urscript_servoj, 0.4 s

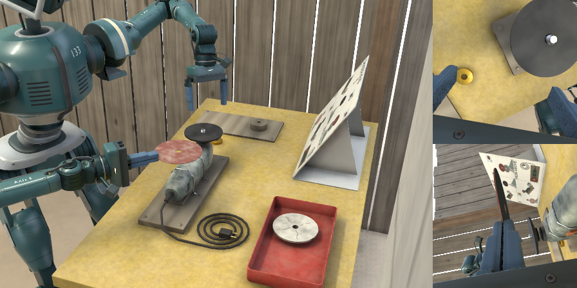R joints 53 39 -80 117 -25 -5 -6, 419 71 176, 34 94 -1, 0 0 -100, 0. L joints 57 112 -55 133 -76 72 12, 292 389 176, 19 -14 -97, -21 -97 10, 110. Torso joints 360. Base. Camera 1330 -626 858, -61 62 -49, 71 70 0
servoj([0.9240, 0.6855, -1.3901, 2.0396, -0.4385, -0.0832, -0.1078]) # right
rq_move(254) # right
servoj([0.9941, 1.9558, -0.9532, 2.3211, -1.3197, 1.2538, 0.2147]) # left
rq_move(0) # left
set_torso([0.360])
set_base([0.000, 0.000, 0.0000])

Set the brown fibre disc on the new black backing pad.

servoj([0.9434, 0.6077, -1.4431, 2.0485, -0.4368, -0.1794, -0.1254]) # right
rq_move(255) # right
servoj([0.9252, 1.9814, -0.9192, 2.2669, -1.3106, 1.3065, 0.6029]) # left
set_base([0.000, 0.000, 0.0003])
